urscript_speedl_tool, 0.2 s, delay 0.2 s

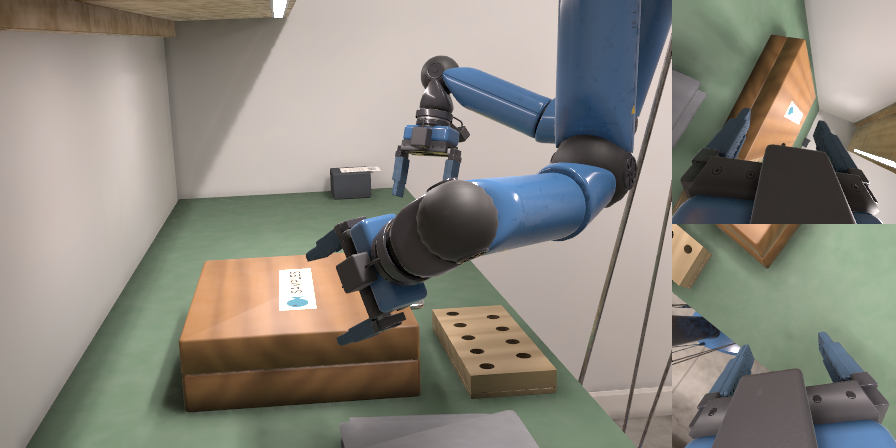R 149 284 1499, -20 94 -27, -81 0 59, 94. L -11 283 891, -52 51 68, -32 -86 40, 92. Base. Camera 449, -1 22 98, 100 4 0

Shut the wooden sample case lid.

halt
